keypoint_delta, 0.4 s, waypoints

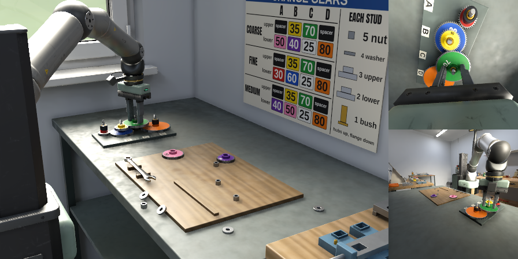R -202 454 1489, 0 100 0, -77 0 64, 34. Base. Camera 506, 0 32 95, 100 1 0

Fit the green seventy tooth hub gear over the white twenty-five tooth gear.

R500487500496500503503500497
